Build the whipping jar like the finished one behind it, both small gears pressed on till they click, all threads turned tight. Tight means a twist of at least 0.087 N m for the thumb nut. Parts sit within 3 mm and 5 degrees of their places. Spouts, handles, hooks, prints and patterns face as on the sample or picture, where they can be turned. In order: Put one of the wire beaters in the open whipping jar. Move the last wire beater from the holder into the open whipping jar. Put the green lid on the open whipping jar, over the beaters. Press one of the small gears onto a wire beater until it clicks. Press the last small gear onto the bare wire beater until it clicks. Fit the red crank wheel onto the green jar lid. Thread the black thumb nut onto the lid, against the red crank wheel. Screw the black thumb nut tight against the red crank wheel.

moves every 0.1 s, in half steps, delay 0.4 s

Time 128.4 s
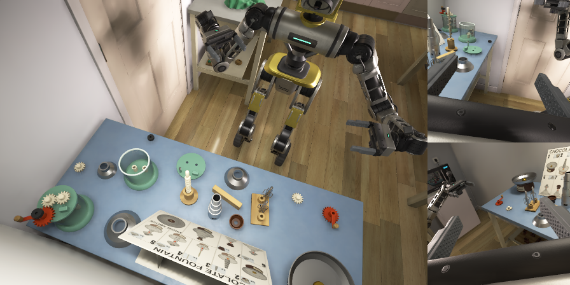C559 R526647439551507414414505449110e519710502 L631671365402507521521508597110e698698418

hold
B503500495
B512500482
B524499465
R497502497 L496502496 B534498449
B541498439
R499500501 L497500500 B543498435
B542498437
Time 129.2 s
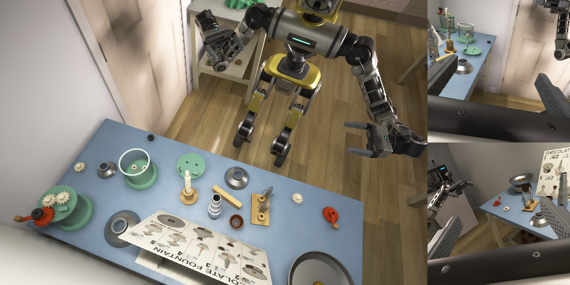C559 R524647439548507413412504452110e519710503 L625671362403507524525509596110e695698414

R499500501 B537498444
B530498455
B519499471
R503500500 B508500489
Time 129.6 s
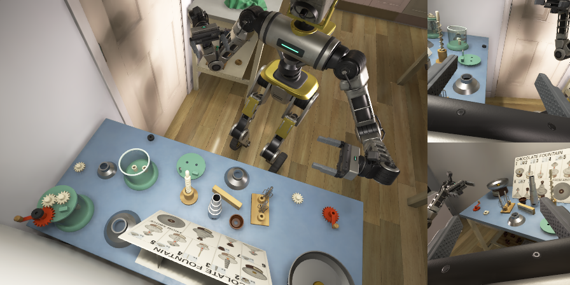C559 R504647442529508405404505472110e513710505 L587672345411507544545508589110e665698379

L507498501 B503500506
B507500521
B514500535
R497500494 B520501547
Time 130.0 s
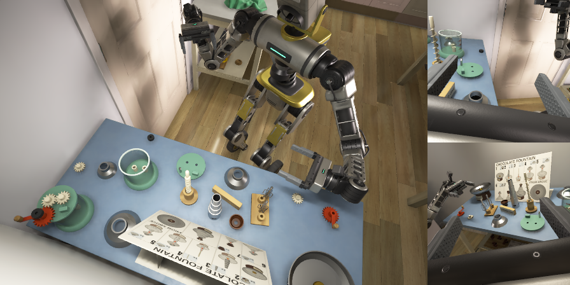C559 R495648444520508402402505481110e510710507 L568672340415508553553508584110e649698367

L501502499 B524502558
R501500499 B528502566
B530502571
B530502572
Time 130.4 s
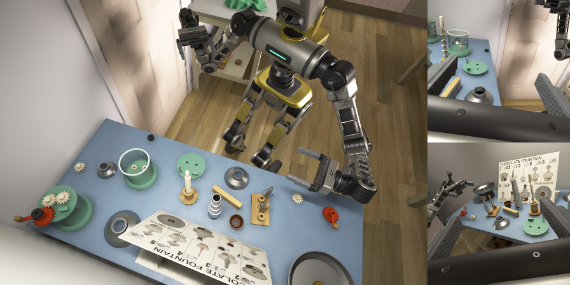C559 R494647431529507405404505471110e502710495 L577671334410507544544508589110e655698369

R501500499 B529502571
B528501568
B525501561
B521501551
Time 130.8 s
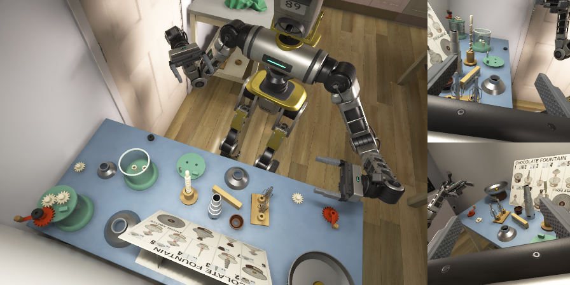C559 R494648401548507413413505452110e489710465 L597672324403507524524508597110e665698375

B516501539
R500500503 B511500526
R497500503 B505500512
L497498500
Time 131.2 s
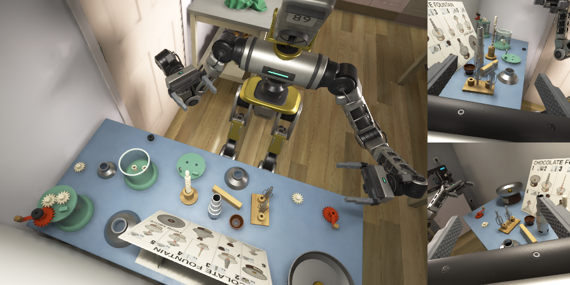C559 R500648375564508424423505436110e482710437 L615672319400507505506508599110e672698382

hold
hold
R500500500
hold
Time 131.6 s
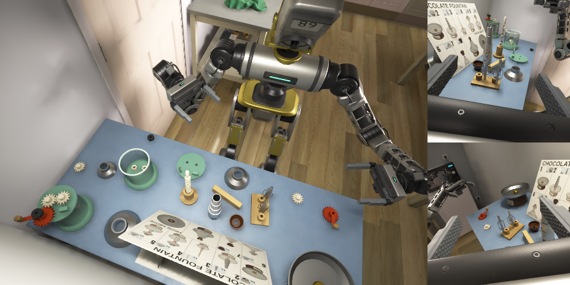C559 R502648369568507427426505432110e482710430 L619671319400507500501508600110e674698384

hold
R514510483504496504462
R529522464509492508500
R544534448512488514500
R557542439515484519500
R564546434516482521500e483480454
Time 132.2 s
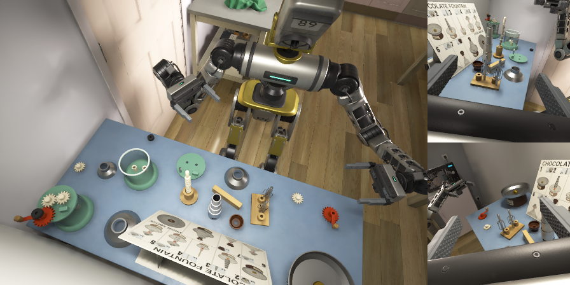C559 R502648369568508427426505432108e481710430 L619671319400507501501508600110e674698384

R567548434516482521500e490480444
R569548433515482522500e497478436
R569548433513484524500e502474431
R567548434513484524500e510474428
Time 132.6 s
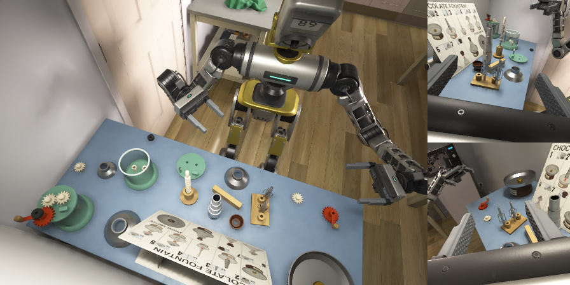C559 R511654359573521434432504426072e478708426 L619671319400507500501508600110e674698384

R567548434513482524500e519472424
R567546434512482525500e526470423
R567546434512484525500e533468424
R566546433511484524500e540466425
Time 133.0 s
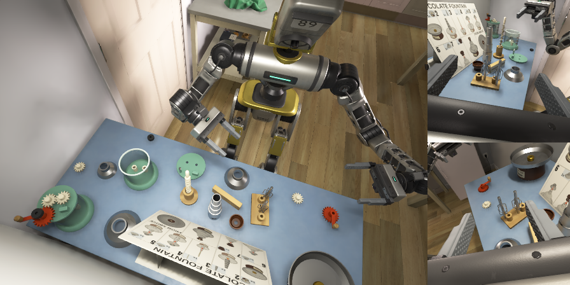C559 R528666342575542450444502417072e478702408 L619671319400507500501508600110e674698384

R566546433509482525500
R563544433508484524500
R559540437506486522500
R545532449505488518500
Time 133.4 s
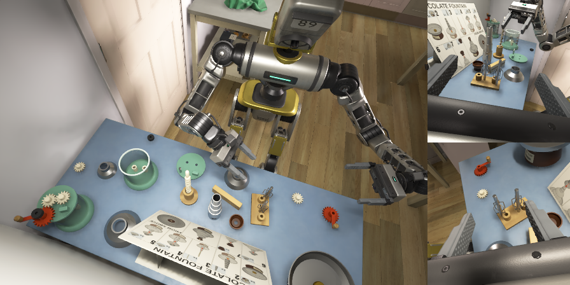C559 R542677328572560465455502411072e485695392 L619671319400507500501508600110e674698384

R531522464503492514500
R516510480502496507500
R507502493
R501500499
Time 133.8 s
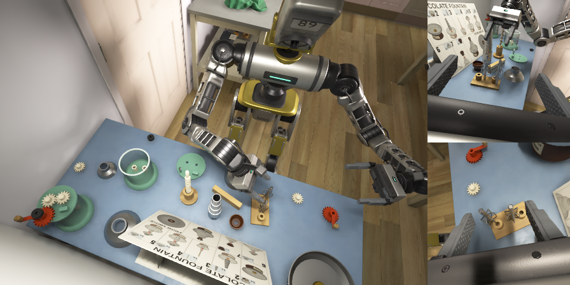C559 R554686315564573476465501406072e492688381 L619671319400507500501508600110e674698384

hold
hold
R497524500499498501463
R494548500
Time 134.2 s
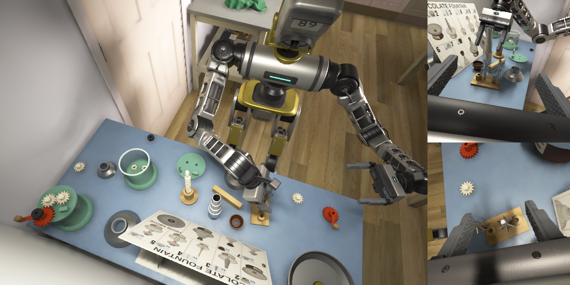C559 R558689310560577480469500405072e497683376 L619671319400507500501508600110e674698384

R496556502e502528518
R500546500
R500534500
R499522499
R500512500
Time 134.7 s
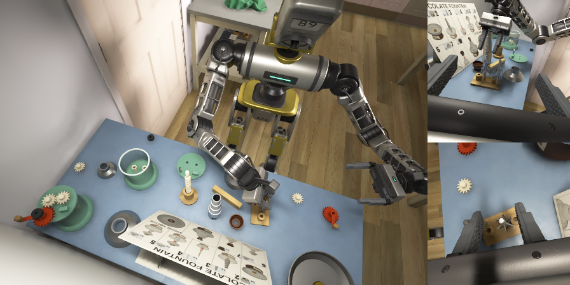C559 R558695310560578480469499405035e497687379 L619671319400507500501508600110e674698384

R500504500
hold
hold
R500500500500500500465
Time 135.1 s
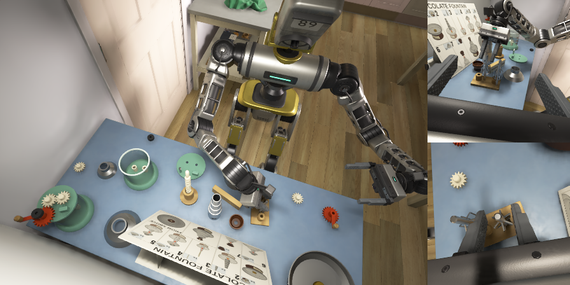C559 R558702310560577480469499405035e497689380 L619671319400507500501508600110e674698384

hold
hold
hold
hold
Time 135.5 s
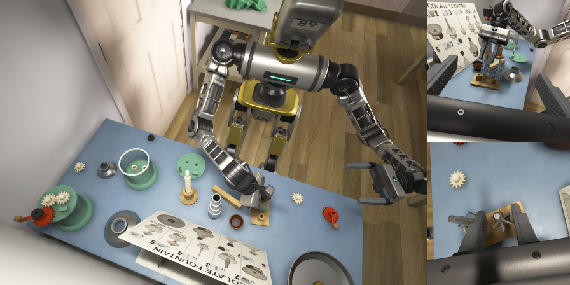C559 R558702310560577480469499405024e497689380 L619671319400507500501508600110e674698384

hold
R500478500
R499454501500502500500
R487434505500508500500
R471432508500514500500
R447446519500524500500e469500512
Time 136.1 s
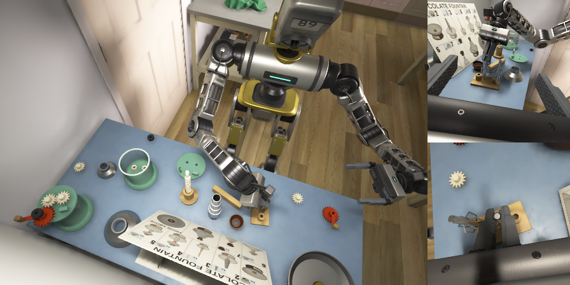C559 R558702310560577480469499405009e497689381 L619671319400507500501508600110e674698384

R427468528500532500500
R419480534500534500500
R418482535501534499500
R419482537501536499500
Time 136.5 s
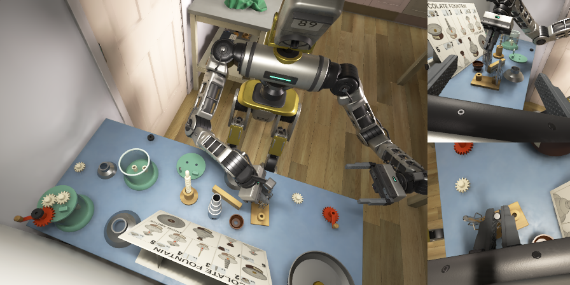C559 R553688312558578475462499408009e492686380 L619671319400507501501508600110e674698384

R418484538500536500500e458512545
R418484538500536500500e456506547
R419484539501534501500e441490551
R416484539501534501500e439484553
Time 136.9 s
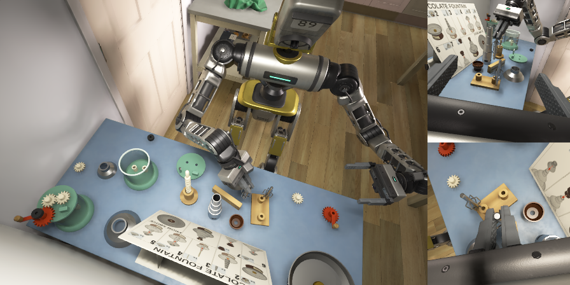C559 R535683319550577461439500421009e480689389 L619671319400507501501508600110e674698384

R416484539500536500500
R418482538500536500500e448482558
R416482537500534500500e445470564
R415482535500534500500
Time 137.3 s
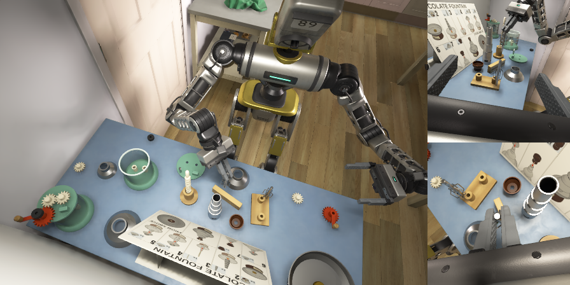C559 R517680328537577449420499440009e469688401 L619671319400507501501508600110e674698384

R415482535500536500500
R413482534501536501500
R410482531501536501500
R409482527500536500500e469462559
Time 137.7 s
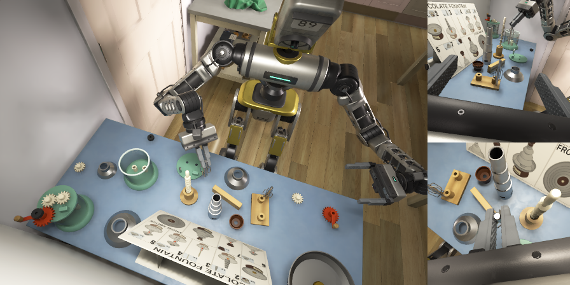C559 R499676336523577440407500464009e458684414 L619671319400507501501508600110e674698384

R407482523500536500500e471460558
R407480517500536500500
R408480510500534500500
R408482502501534501500
